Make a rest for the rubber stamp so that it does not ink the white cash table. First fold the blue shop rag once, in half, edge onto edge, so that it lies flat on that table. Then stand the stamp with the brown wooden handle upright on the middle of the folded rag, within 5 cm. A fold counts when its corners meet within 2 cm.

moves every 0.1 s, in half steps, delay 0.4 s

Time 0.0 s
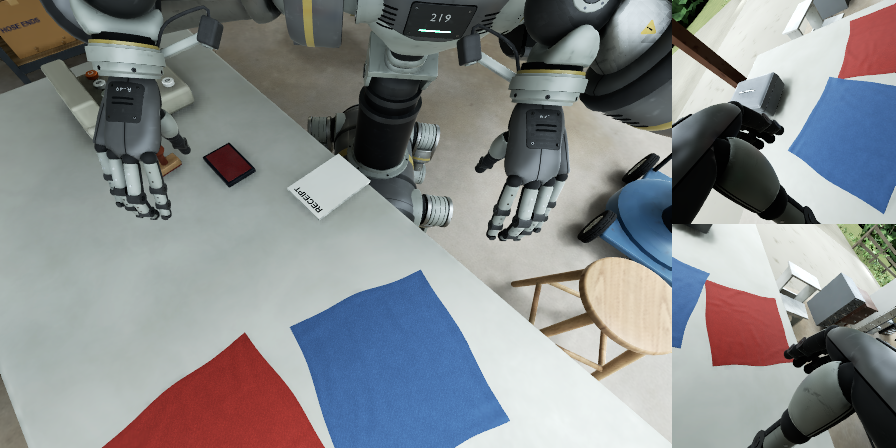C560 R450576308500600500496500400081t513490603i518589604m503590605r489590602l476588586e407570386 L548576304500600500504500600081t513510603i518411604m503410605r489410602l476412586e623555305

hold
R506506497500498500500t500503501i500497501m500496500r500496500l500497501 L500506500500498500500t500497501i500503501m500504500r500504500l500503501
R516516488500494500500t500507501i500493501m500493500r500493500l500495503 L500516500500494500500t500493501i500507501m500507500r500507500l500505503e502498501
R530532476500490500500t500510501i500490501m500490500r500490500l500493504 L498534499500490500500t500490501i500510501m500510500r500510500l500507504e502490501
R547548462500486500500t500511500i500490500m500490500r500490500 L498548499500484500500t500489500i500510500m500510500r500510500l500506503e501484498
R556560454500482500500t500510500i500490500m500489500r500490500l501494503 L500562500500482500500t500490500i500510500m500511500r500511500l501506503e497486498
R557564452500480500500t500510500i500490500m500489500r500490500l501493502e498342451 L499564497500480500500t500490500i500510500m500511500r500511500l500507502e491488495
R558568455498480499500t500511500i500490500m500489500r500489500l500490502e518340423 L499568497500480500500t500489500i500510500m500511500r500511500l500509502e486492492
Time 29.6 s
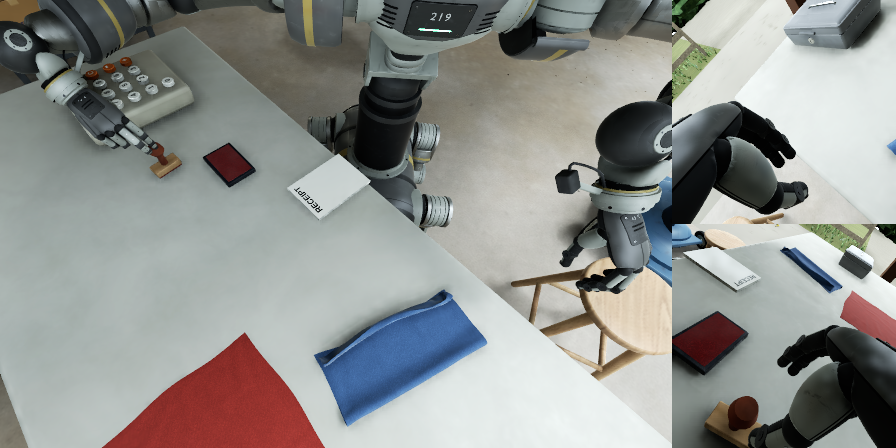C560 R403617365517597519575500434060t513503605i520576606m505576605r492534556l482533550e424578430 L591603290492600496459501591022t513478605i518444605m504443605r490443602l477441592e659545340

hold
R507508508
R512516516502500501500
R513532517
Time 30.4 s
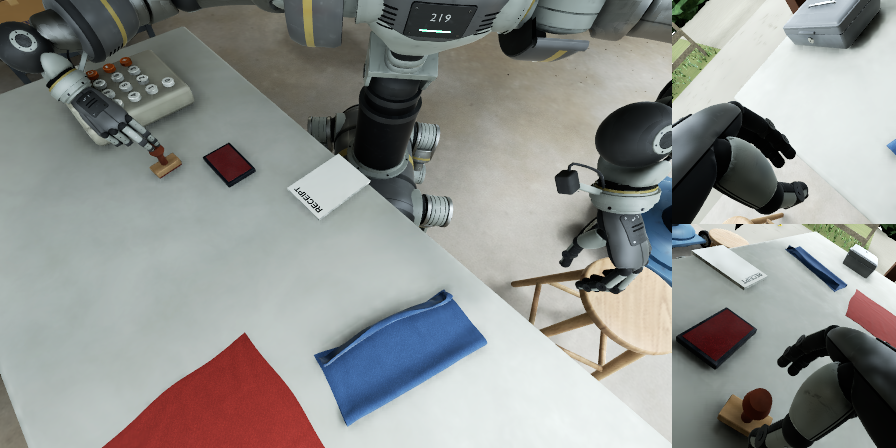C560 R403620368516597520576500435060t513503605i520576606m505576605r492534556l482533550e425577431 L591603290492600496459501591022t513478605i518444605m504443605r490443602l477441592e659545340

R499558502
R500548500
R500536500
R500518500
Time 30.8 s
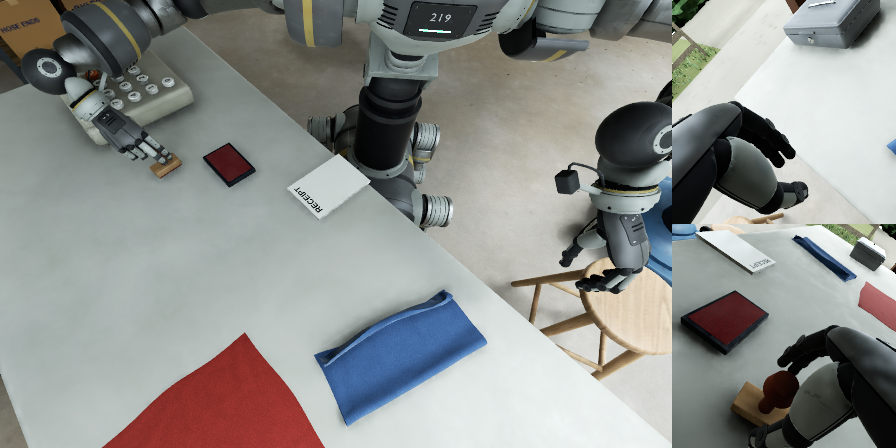C560 R404632369517597520576500435060t513503605i520576606m505576605r492534556l482533550e427581432 L591603290492600496459501591022t513478605i518444605m504443605r490443602l477441592e659545340

R500506500
hold
Rt500503500i500498500m500496500
Rt500505500i500496500m500495500
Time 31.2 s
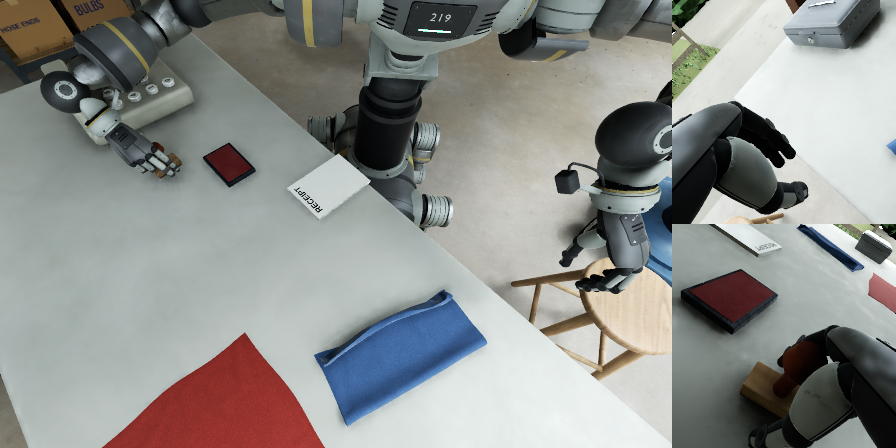C560 R404641369517597520576500435060t513503605i520576606m505576605r492534556l482533550e428585430 L591603290492600496459501591022t513478605i518444605m504443605r489443602l477441592e659545340

Rm500495500
Rt500504500i500496500m500495500
Rt500504500i500496500m500495500
Rt500504500i500496500m500495500
Rt500504500i500496500m500495500
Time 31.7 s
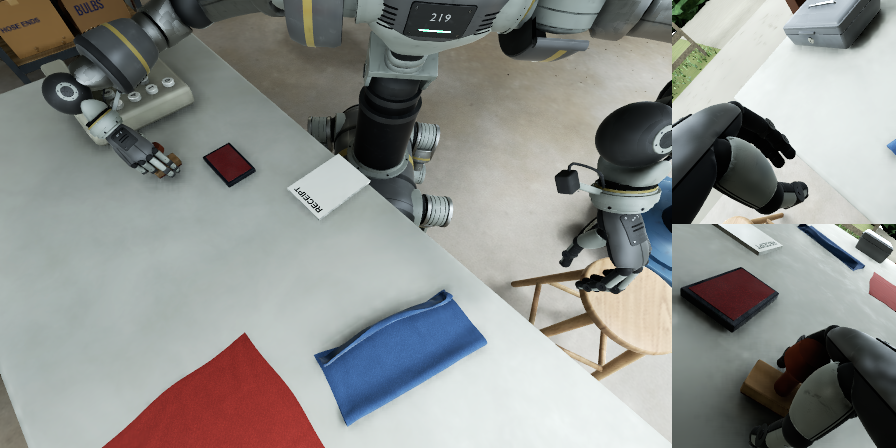C560 R404642369517597520576500435055t513505605i520574606m505572605r492534556l482533550e428585430 L591603290492600496459501591022t513478605i518444605m504443605r490443602l477441592e659545340

Rt500504500i500495500m500495500
Rt500504500i500495500m500495500
Rt500504500i500494500m500495500
Rt500504500i500494500m500495500
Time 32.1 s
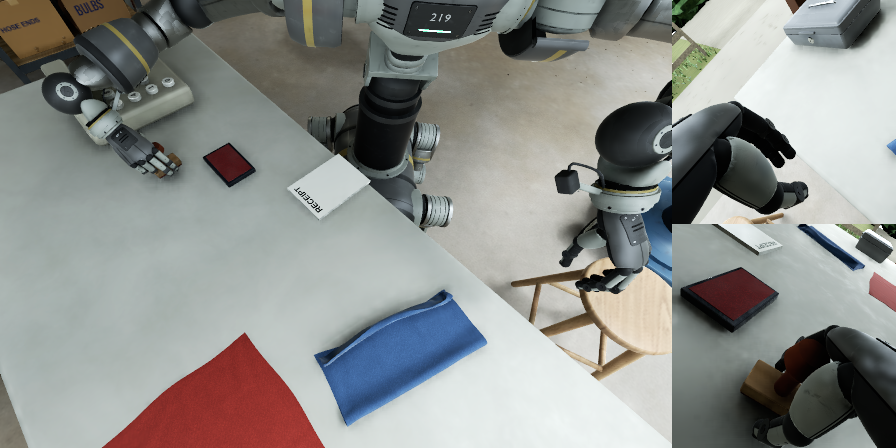C560 R404642369517597520576500435045t513510605i520569606m505566605r492534556l482533550e428585430 L591603290492600496459501591022t513478605i518444605m504443605r490443602l477441592e659545340

Rt500504500i500494500m500495500
Rt500505500i500494500m500495500
Rt499500500i500494500m500499500
Rt500504499i500497499m500498499
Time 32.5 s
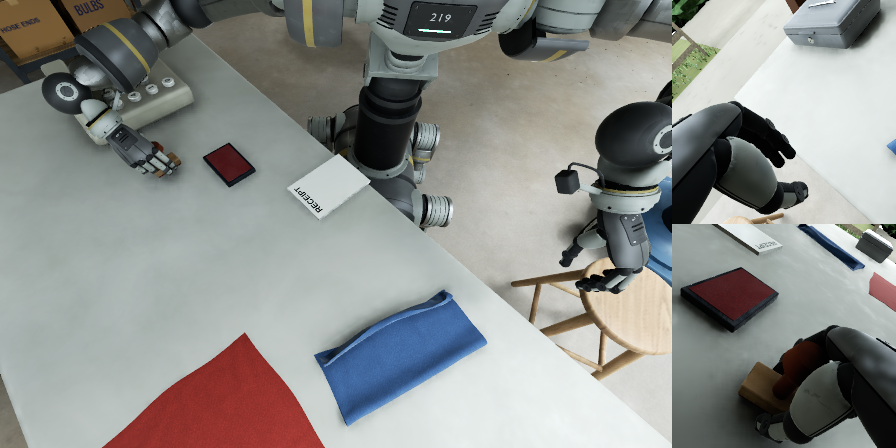C560 R404642369517597520576500435034t513515605i520562606m505561605r492534556l482533550e428585430 L591603290492600496459501591022t513478605i518444605m504443605r490443602l477441592e659545340

Rt501512497i499495498m500495498r500500498l500500498
Rt502520495i499493497m499492497l501500498
Rt502520495i499492498m499492497r500500497l501500498
Ri499490497m499491496l501500498
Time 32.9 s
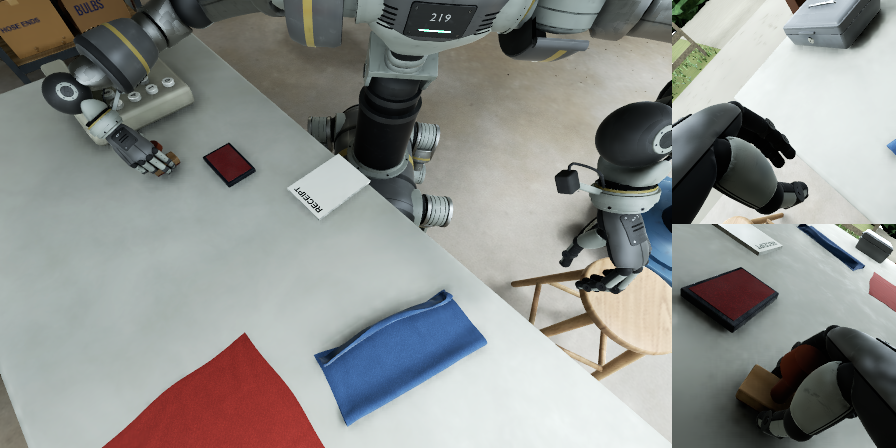C560 R404642369517597520576500435028t513517605i520557606m505557606r492534556l482533550e428585430 L591603290492600496459501591022t513478605i518444605m504443605r490443602l477441592e659545340

Rr500500498
Rr500500498l500500498
Rm500491497r500500498l500500498
hold
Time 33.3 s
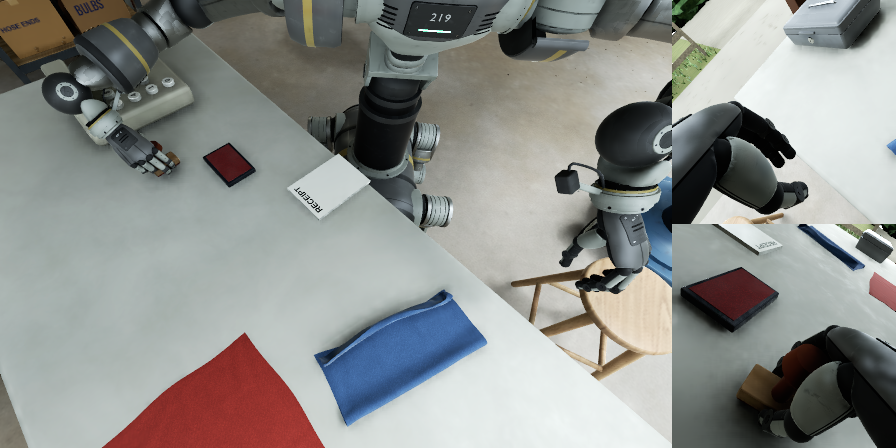C560 R404642369517597520576500435025t513519604i520557605m505556605r492534553l482533548e428585430 L591603290492600496459501591022t513478605i518444605m504443605r490443602l477441592e659545340

R500492500r500500498l500501498
R500478500
R504456498
R508430493r500501499l500501499e494474510
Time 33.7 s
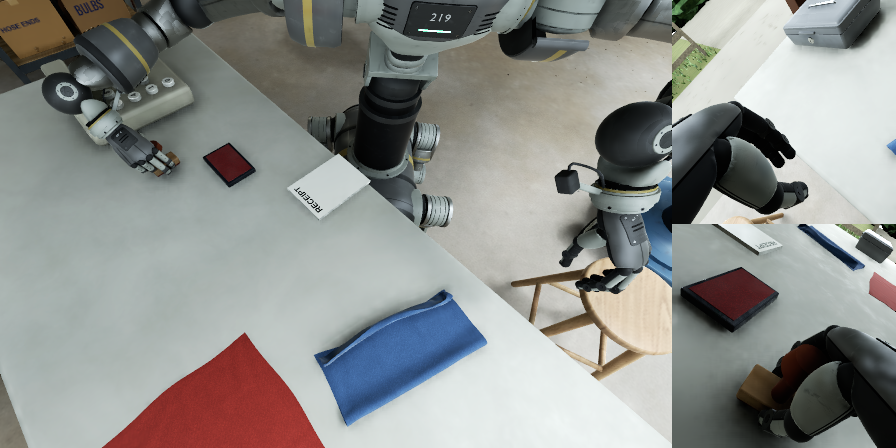C560 R404642369517597520576500435025t513518604i520556605m505556605r492533551l482533546e428585430 L591603290492600496459501591022t513478605i518444605m504443605r490443602l477441592e659545340

R529430477500502500500
R558456455501506498500
R578482439501508498500r500501499l500500499
R584494433500508500500
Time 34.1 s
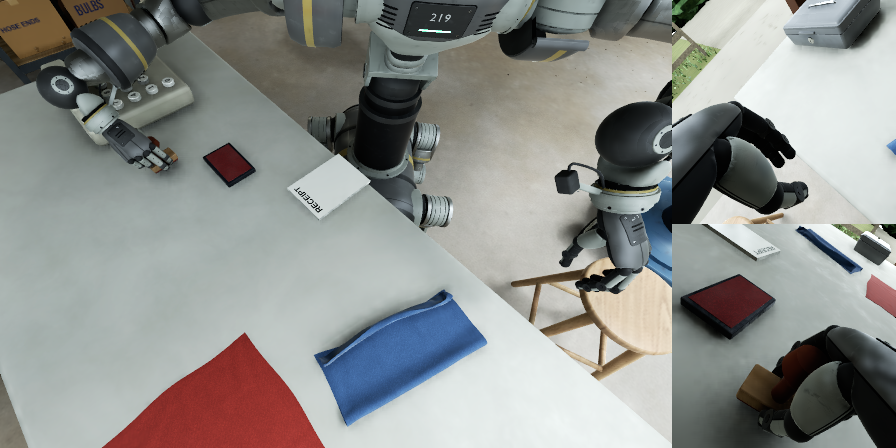C560 R404637369516597520576500435025t513518604i520556605m505556605r492533549l482534544e428583431 L591603290492600496459501591022t513478605i518444605m504443605r490443602l477441592e659545340

R587498432500508500500
R587500432498508499500e488508480
R587500432498508499500r499501499
R587500432498508499500
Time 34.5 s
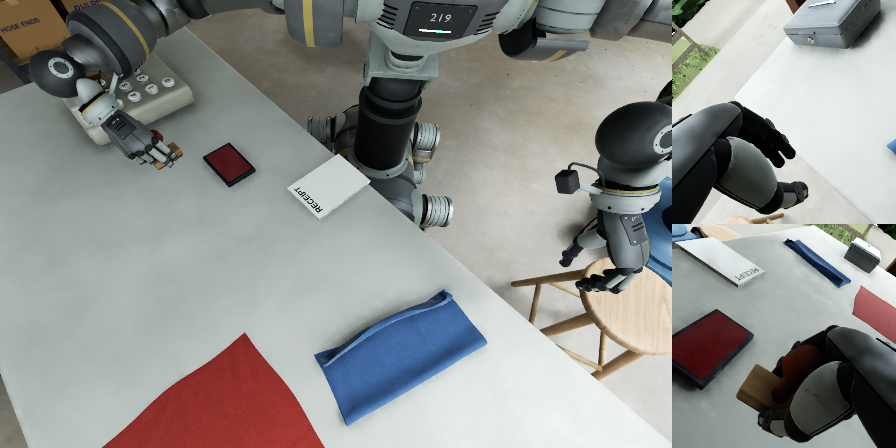C560 R415627361517596520574501432025t513518604i520556605m505556605r492535548l482535543e428582432 L591603290492600496459501591022t513478605i518444605m504443605r490443602l477441592e659545340

R585500431500508500500
R585500431500506500500
R586500434498506499500
R586498434498508499500
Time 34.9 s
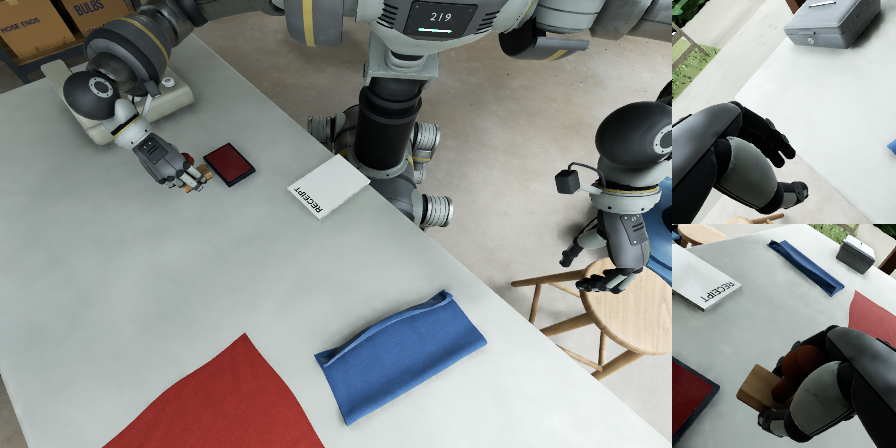C560 R434627346518597518570501428025t513518604i520556605m505556605r492535547l482535543e426584428 L591603290492600496459501591022t513478605i518444605m504443605r490443602l477441592e659545340

R585498431500508500500
R585500431500508500500
R580500435498508499500
R571500444498508499500
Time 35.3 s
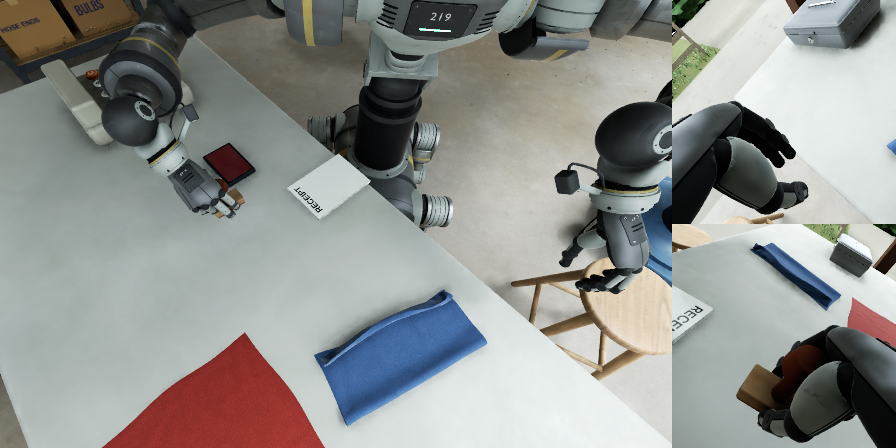C560 R452627331519597518566501425025t513518604i520556605m505556605r491536547l482535543e419584417 L591603290492600496459501591022t513478605i518444605m504443605r490443602l477441592e659545340

R564500449498506499500e507536426
R569500443500506500500e534582427
R580500435500508500500e555602419
R585500431498508499500
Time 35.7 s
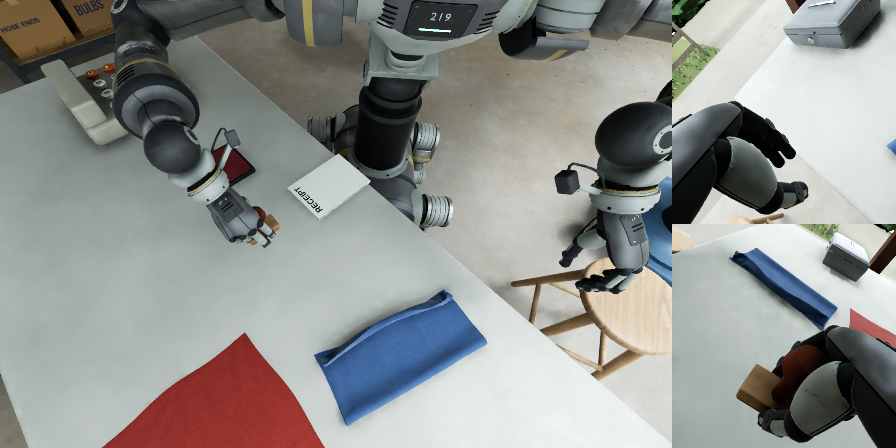C560 R468627319520597517562501422025t513518604i520556605m505556605r491536547l482535543e412580397 L591603290492600496459501591022t513478605i518444605m504443605r490443602l477441592e659545340

R588500430498508499500
R588498430500508500500
R587498432500506500500
R586498434500506500500
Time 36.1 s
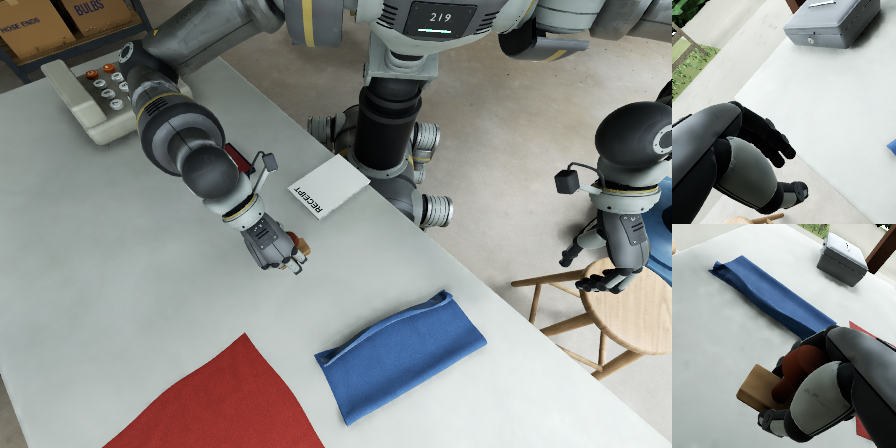C560 R486627305521597516558501418025t513518604i520556605m505556605r491536547l482535543e417594380 L591603290493600496459501591022t513478605i518444605m504443605r490443602l477441592e659545340

R586500434498508499500
R587500432498508499500
R584500433500508500500
R577508438500508500500
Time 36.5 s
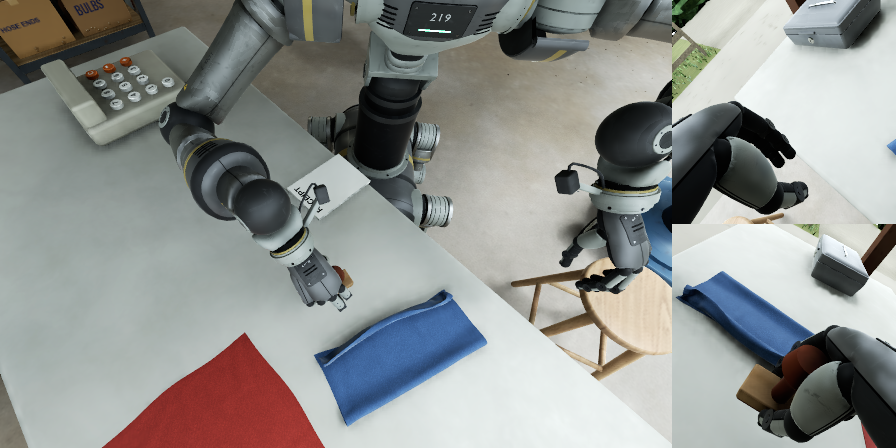C560 R505627290522596515553500415025t513518604i520556605m505556605r491536547l482535543e434608360 L591603290492600496459501591022t513478605i518444605m504443605r490443602l477441592e659545340

R566520448
R544530467497504501500
R517532487
R502522501
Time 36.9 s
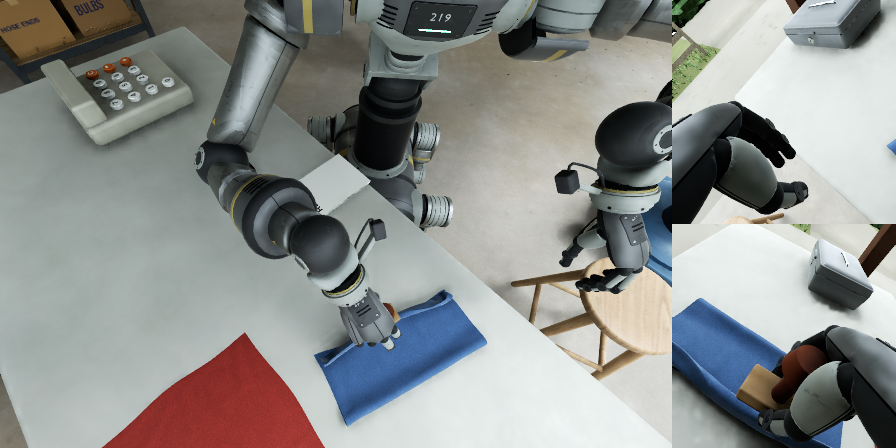C560 R523627275523596513549500413025t513518604i520556605m505556605r491536547l482535543e452613344 L591603290493600496459501591022t513478605i518444605m504443605r490443602l477441592e659545340

R497508501
hold
hold
L500500500
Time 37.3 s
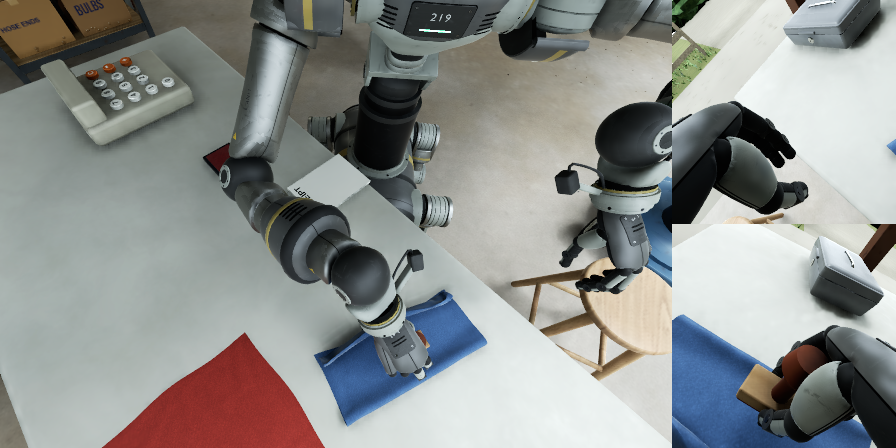C560 R533631268523597512546500411025t513518604i520556605m505556605r491536547l482535543e462615339 L591603290492600496459501591022t513478605i518444605m504443605r490443602l477441592e659545340

hold
R500504500
R500512500
R499518502
R499524502
R499526502502498501500
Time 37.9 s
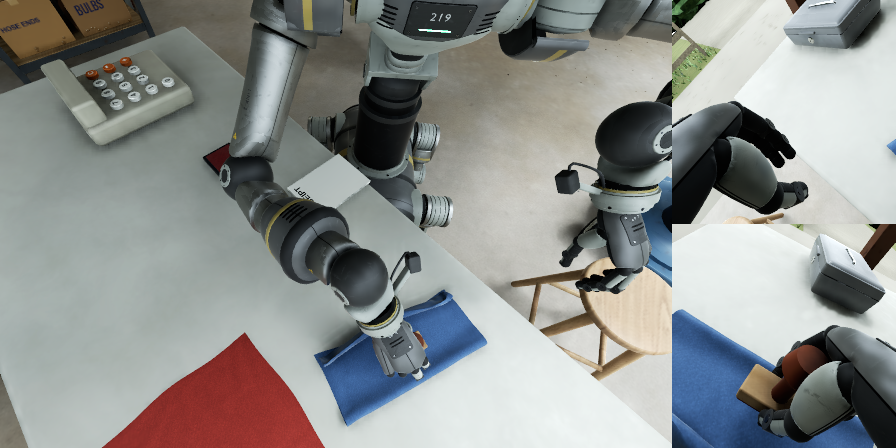C560 R533633268523597512546500411025t513518604i520556605m505556605r491536547l482535543e461615339 L591603290492600496459501591022t513478605i518444605m504443605r490443602l477441592e659545340

R500524500
R500518500t501512498i499494499m500495499
Rt500502500i500499500m500499500
Rt500499500i500501500m500501500
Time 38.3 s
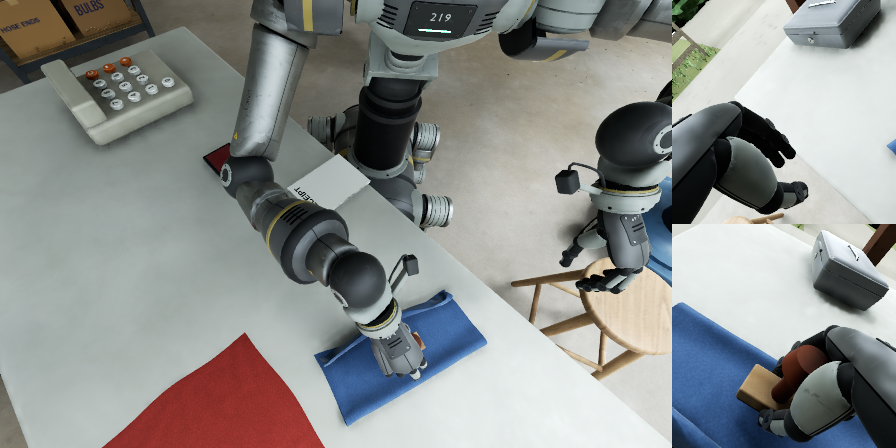C560 R533637268523597512546500411025t513518604i520556605m505556605r491536547l482535543e461616340 L591603290492600496459501591022t513478605i518444605m504443605r490443602l477441592e659545340

hold
Rt500500499i500501500
Rt500499500i500501500m500501500
Rt500496500i500504500m500504500
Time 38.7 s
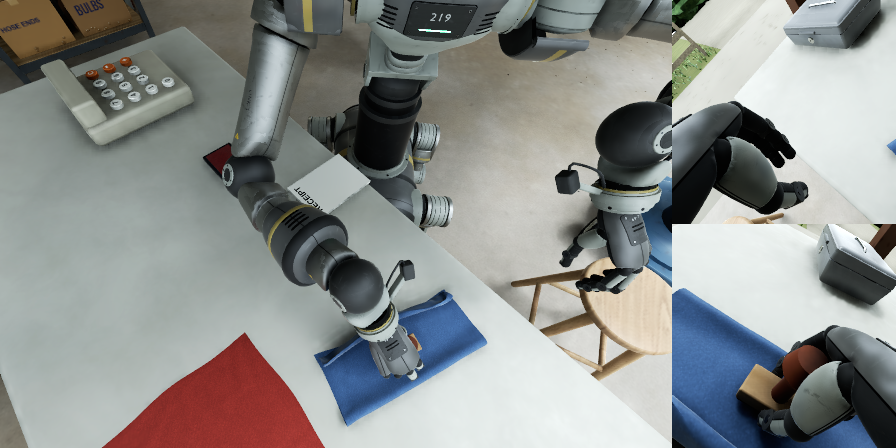C560 R532641268523597513547501412026t513518605i520557605m505557606r491536547l482535543e462616341 L591603290492600496459501591022t513478605i518444605m504443605r490443602l477441592e659545340

Rt500493500i500508500m500509500r500498502l500500501
Rt500491500i500511500m500511500r500498505l501498505
Rt500491500i500512500m500512500r500499504l500499503
Rt500495500l501498503
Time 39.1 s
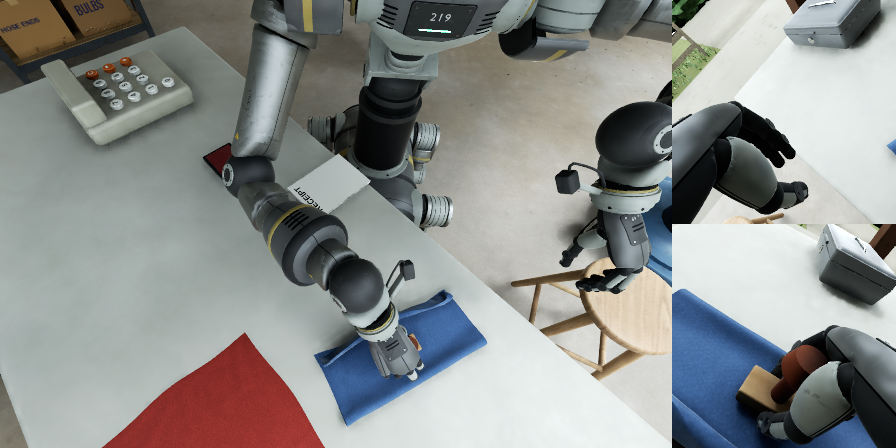C560 R533641268523597513547501412030t512516604i520558605m505558606r491536547l482535543e462616341 L591603290492600496459501591022t513478605i518444605m504443605r490443602l477441592e659545340

Rr500500502l501499502
Rl501499502
Rr500500502
Rr500500502l500500501
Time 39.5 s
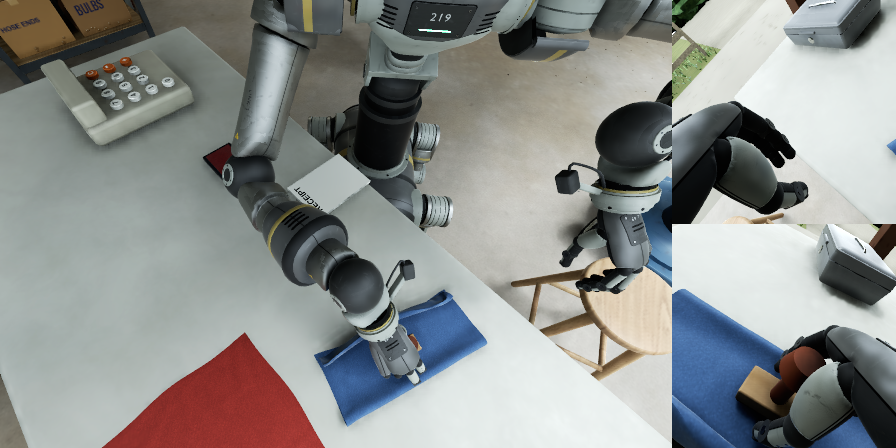C560 R532641268523597512547500412050t512507604i520570606m505570606r491534551l482533546e462616341 L591603290492600496459501591022t513478605i518444605m504443605r490443602l477441592e659545340

Rl500500501
Rr500500502
Rl500501501
hold
R500496500
R500486500
R501468498
